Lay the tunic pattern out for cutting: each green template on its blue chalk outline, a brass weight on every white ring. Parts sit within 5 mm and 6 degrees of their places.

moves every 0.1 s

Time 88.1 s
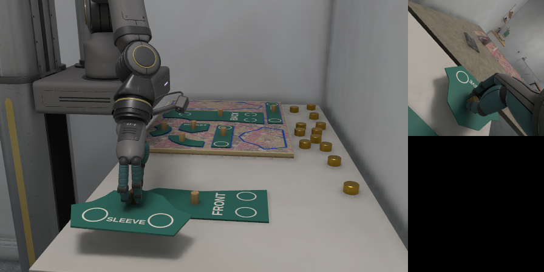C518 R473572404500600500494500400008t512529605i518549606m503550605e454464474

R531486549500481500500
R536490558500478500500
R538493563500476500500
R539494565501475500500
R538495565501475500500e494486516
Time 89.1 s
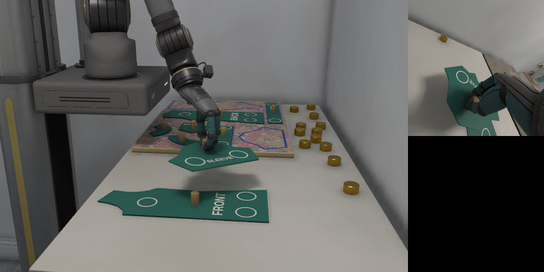C518 R502568453499600500555500417008t512529605i518549606m503550605e452452488

R534500567501476500500
R534500567501476500500
R533501567501476500500e514501506
R533501568500475500500
R532502568500475499500
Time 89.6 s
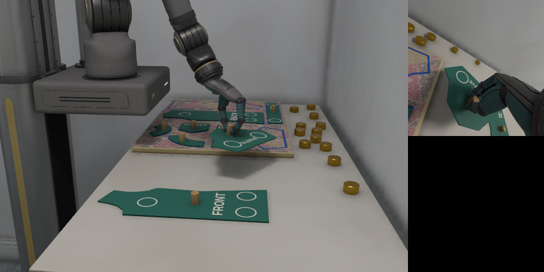C518 R515568480499600500580500439008t512529605i518549606m503550605e457451491

R531503568501475499500
R530504569501475500500
R530505569501475500500e527510503
R529507569500476500500e530514502
R527510566500477500500e533518501
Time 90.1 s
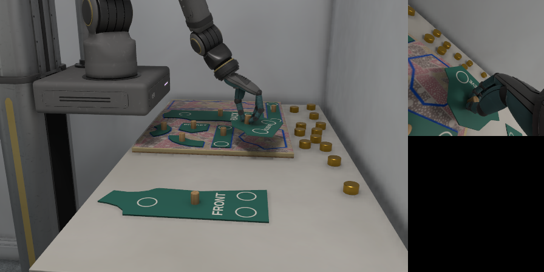C518 R527570507499600500595500469008t512529605i518549606m503550605e467454493

R523517557500480500500e535523499
R517523545501484500500
R511525528501490499500
R506523515
R502516506
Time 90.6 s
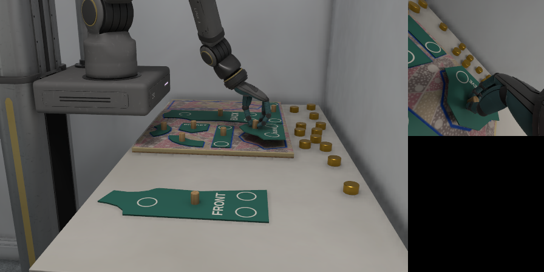C518 R533578521500600500599500486008t512529605i518549606m503550605e480464492

R501510501500499500500
R500505500
hold
hold
Rt500509498i499492497m501497499
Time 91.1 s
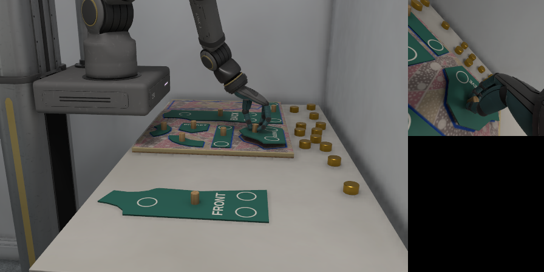C518 R533581522500600500599500487008t512529605i518549606m503550605e482466491

hold
hold
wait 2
R500499499
Rt502510497
hold
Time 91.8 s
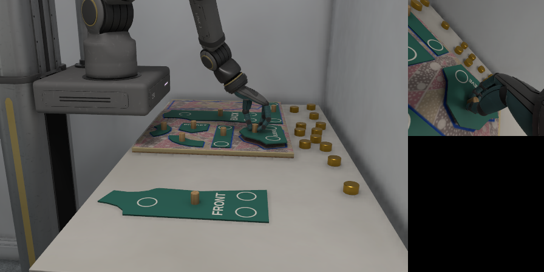C518 R533581522500600500599500487009t511528605i518548606m504551605e482466491

hold
R500503499500502500500
R500507499500504500500
R500509499500504500500
R501508500500503500500
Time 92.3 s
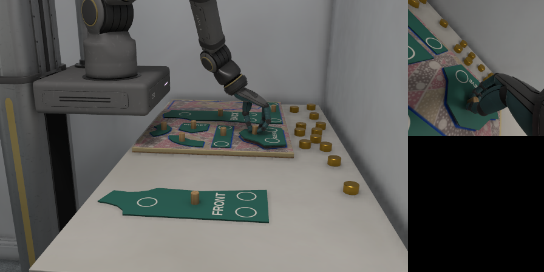C518 R533582521500600500599500485009t512528605i518549606m504551605e483468490

R500506500
Rt502507498i500495498m500497499
R500501500t501503500i500498500m500499500
R500499500t500499500i500501500m500501500
Rt500499500i500501500m500502500
Rt500498500i500502500m500502500
Rt500498500i500503500m500503500
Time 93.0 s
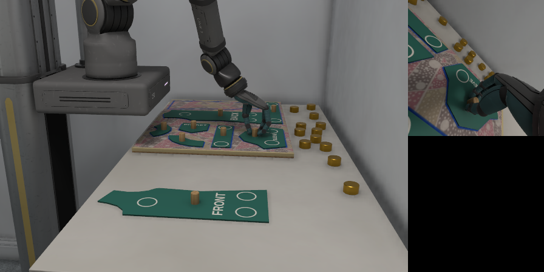C518 R533583522500600500599500483013t512526605i518550606m503553606e484469490

Rt500495500i500506500m500505500
Rt501494499i500507499m500506499
Rt501496499m500503499
Rm500501500
R500500499i500501500
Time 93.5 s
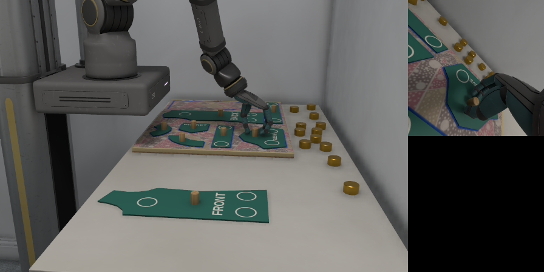C518 R533583522500600500599500483025t512521604i518558605m503558605e484469490

R500495499
R500486499
R499478498500501500500
R498474495500502500500
R494476484500506500500e478477504
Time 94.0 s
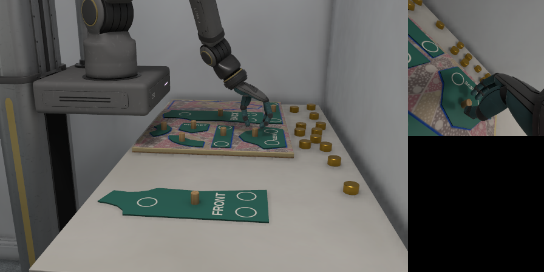C518 R533577521500600500598500482025t512521604i518558605m503558605e480464493

R488482469500511500500
R482487453500516500500
R476491442500521500500
R473492435500523500500
R472494432500524500500e470488492
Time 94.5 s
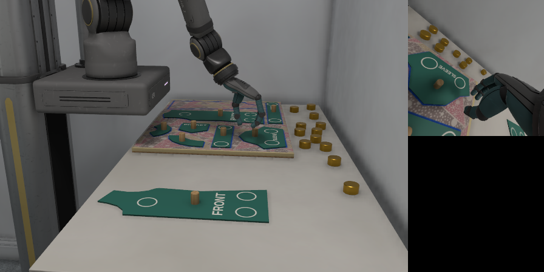C518 R525572501500600500591500459025t512521604i518558605m503558605e470456491

R472495430500525500500e471491492
R472496430500525500500e474493492
R472497430500525500500e478495492
R472499430500525501500e481497492
R472500430499525501500e484500490
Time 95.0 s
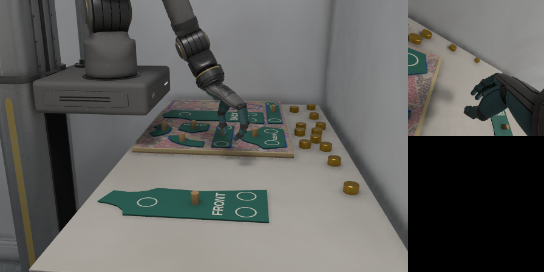C518 R514571474500600501572501431025t512521604i518558605m503558605e459453488

R471502431499525501500
R471503431499525500500
R471504430499525500500
R472507431500525500500
R472512431500525500500e497516479
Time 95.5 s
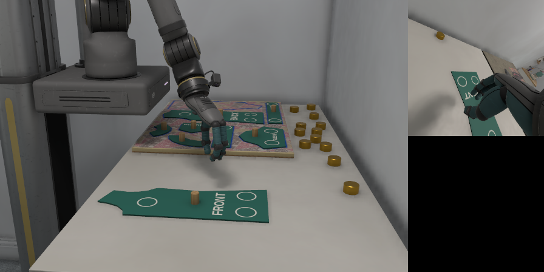C518 R502573446500600501544500410025t512521604i518558605m503558605e455455483

R475516438500523500500e499520476
R478520448499519500500e500522476
R485518463499514500500e501520481
R492514479
R496508490
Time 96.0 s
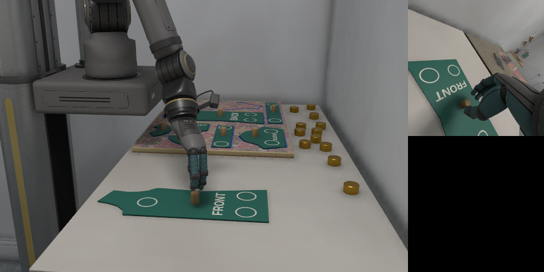C518 R495579430500600500524500403025t512521604i518558605m503558605e455463475

hold
R500501499
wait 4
R501500501
hold
hold
R501505501
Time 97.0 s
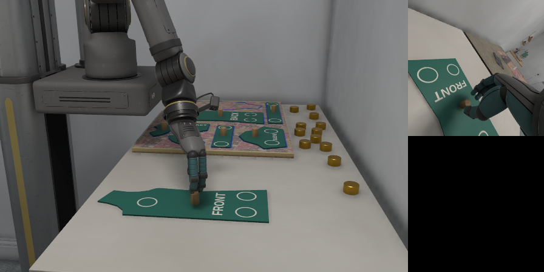C518 R495580429500600500524500403025t512521604i518558605m503558605e455464474

R501510501
R501515501
R501517501t500503500i500498500m500497500
R500515500t500505500i500496500m500495500
R500511500i500496500m500495500
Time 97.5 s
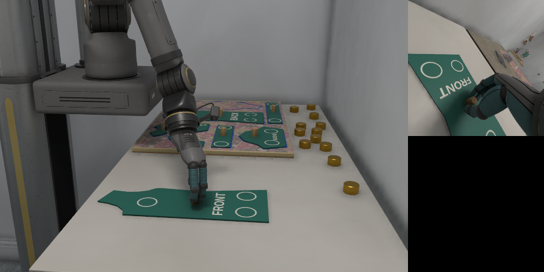C518 R495586429500600500524500403019t512524604i518555605m503554605e456468471

Rt500504500i500495500m500495500
Rt500504500i500495500m500495500
Rt500504500i500495500m500495500
Rt500504500i500495500m500494500
Rt500503499i499499499m500499499
R501499500t501507497i499497498m500499498
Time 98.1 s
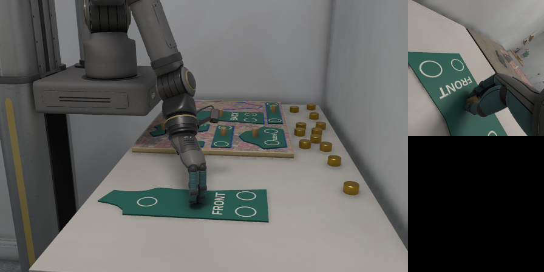C518 R495587429501600500524500403010t513526605i518550606m503549606e456469470

R501492500t501509497i499496498
R501482500i500495499m500497499
R500473500
R500470500t500506499
R500476500t500505499i500496499
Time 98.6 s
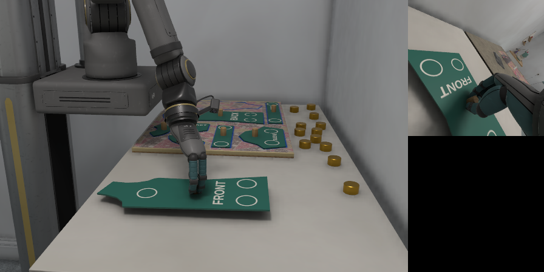C518 R495580429501600500524500403009t513528604i518551605m503549605e455464474

Rt500506499
Rt501508498i499495499
Ri499495498
hold
hold
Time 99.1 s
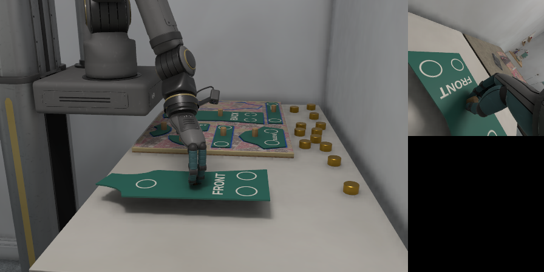C518 R495577429501600500524500403009t513528605i518550605m503549605e455461477

R502491503500499501500e498494505
R504484507500496501500
R510481517500491500500
R515484528500485500500
R521489538500480500500
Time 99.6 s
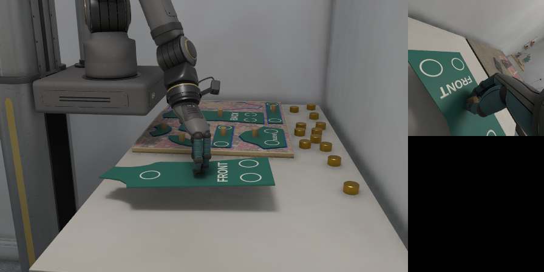C518 R497572433500600500531500405009t513528605i518550605m503549605e454457480

R523493545500477500500
R524495549500475500500
R524496550501474500500
R523496551501473500500
R522496552501473500500e497496505
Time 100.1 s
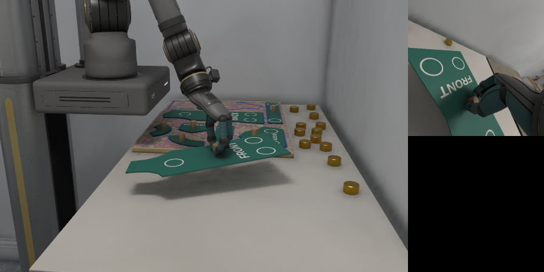C518 R507570452500600500561500420009t513528605i518550605m503549605e454454485

R521497552500473500500e497497504
R519497553500474500500t500508498e499498503
R518497553500474500500
R517497553500474500500
R516497553501473500500
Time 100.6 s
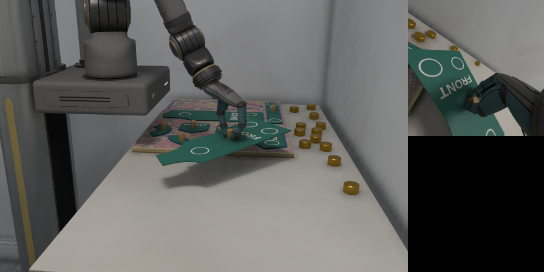C518 R514569471500600500583500444009t512528605i518550605m503549605e454453486

R515498554501473500500
R514498554501473500500
R512498555500474500500
R511498555500474500500
R510498555500474500500
